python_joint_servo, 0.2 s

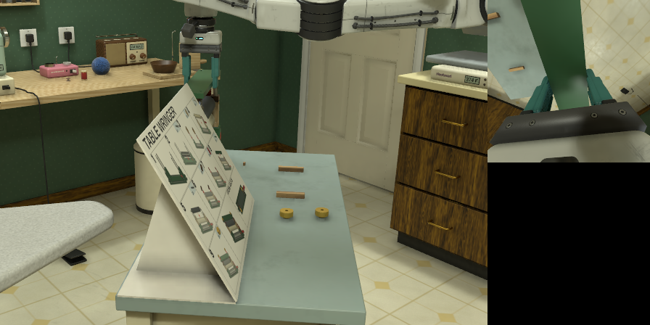R joints -47 83 74 52 -74 -98 60, 932 207 230, 0 0 -100, 89 46 0, 58. Torso joints 449. Base. Camera 76 1376 517, 50 -80 -32, -84 -53 2
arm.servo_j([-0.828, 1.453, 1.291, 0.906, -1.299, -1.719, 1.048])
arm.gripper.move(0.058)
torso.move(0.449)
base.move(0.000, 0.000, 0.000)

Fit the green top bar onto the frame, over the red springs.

arm.servo_j([-0.826, 1.452, 1.290, 0.904, -1.298, -1.718, 1.041])
arm.gripper.move(0.042)
